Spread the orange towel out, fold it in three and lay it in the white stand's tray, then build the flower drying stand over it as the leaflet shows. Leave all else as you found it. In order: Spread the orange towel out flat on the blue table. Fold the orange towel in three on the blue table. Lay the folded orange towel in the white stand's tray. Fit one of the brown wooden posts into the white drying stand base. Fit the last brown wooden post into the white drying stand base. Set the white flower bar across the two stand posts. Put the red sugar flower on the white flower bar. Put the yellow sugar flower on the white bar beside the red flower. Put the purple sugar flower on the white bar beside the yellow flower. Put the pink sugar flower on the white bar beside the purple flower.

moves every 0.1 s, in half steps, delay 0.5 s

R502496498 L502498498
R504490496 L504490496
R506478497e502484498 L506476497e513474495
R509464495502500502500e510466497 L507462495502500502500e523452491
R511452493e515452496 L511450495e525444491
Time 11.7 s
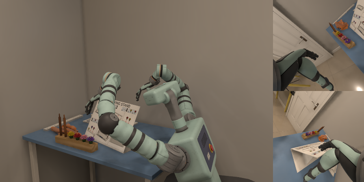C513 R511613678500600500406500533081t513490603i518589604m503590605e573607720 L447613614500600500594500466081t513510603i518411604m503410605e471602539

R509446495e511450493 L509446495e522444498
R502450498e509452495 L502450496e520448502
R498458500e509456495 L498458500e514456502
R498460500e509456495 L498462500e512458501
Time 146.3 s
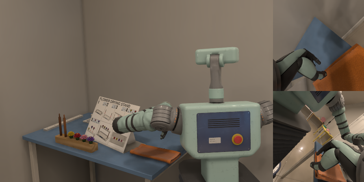C513 R582668634480596482420473446015t513520604i513559605m506536562e676630634 L543668664467594488461475411016t513481604i513441605m505463562e482631616

B474495475
B487497488
hold
B500500500
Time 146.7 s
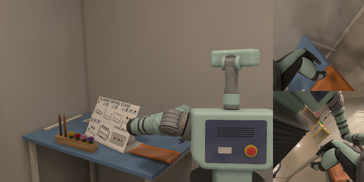C513 R601668610478596485413473459015t513520604i513559605m506536562e693630595 L567668646466594493447475419016t513481604i513441605m505463562e499632609

B499500499
B498500498
B496499497
B495499495
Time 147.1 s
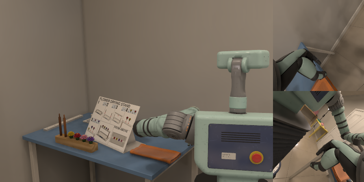C513 R605668602477596486411473464015t513520604i513559605m506536562e697630583 L573669640466594495444475421016t513481604i513441605m505463562e504632606

B495499495
B494499494
B493498493
B493498493
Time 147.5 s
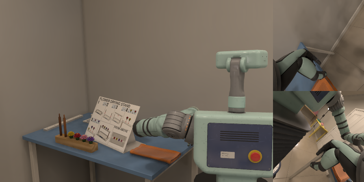C513 R605669602477596486410473464015t513520604i513559605m506536562e697630581 L573669640466594495443475422016t513481604i513441605m505463562e504631606

B492498493
B491498492
B491498491
B491498491
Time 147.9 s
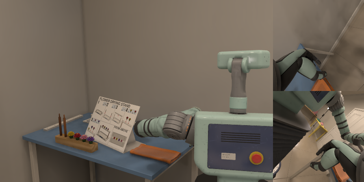C513 R607669599477596486410473466015t513520604i513559605m506536562e699630577 L576669638466594495442475423016t513481604i513441605m505463562e506632605

B490498491
B490498490
B490498490
B490498490
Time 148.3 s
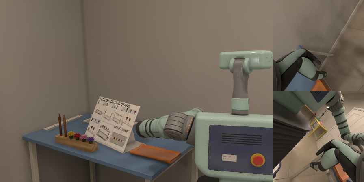C513 R609669594476596487409473468015t513520604i513559605m506536562e700630570 L579669634465594496440475424016t513481604i513441605m505463562e508631603

B490498490
B490498490
B490497490
B490497491
